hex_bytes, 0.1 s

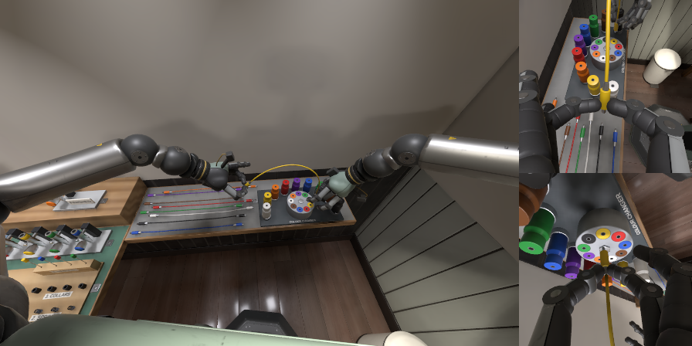R 214 528 395, -47 86 20, -41 -1 -91, 1, tips 0 -10 145, 23 41 147, 0 9 147, -23 41 147. L -45 460 378, 76 63 15, 16 5 -99, 5, tips 0 11 130, 23 -85 143, 0 -12 131, -23 -74 147. Base. Camera 1514, 0 72 69, 100 0 0

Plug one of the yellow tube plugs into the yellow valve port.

800800800800800800FFF8008008008008008008008008008008008007F67FC7FF800800800FFF800800800800800800800800800800800800800800800
